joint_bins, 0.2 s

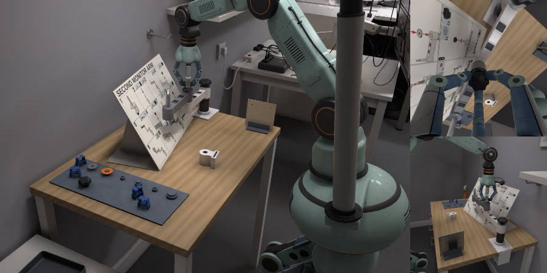R joints 18 29 75 2 66 160, 536 -177 979, 0 -2 -100, -100 -2 0, 29, tips 0 -23 146, 20 11 146, -19 11 146. Torso joints 225. Base. Camera -130 1076 1529, 37 -80 -48, -90 -44 5

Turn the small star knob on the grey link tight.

128 129 127 128 128 153 28 128 112 136 147 137 140 110 140 141 128 128 128 128
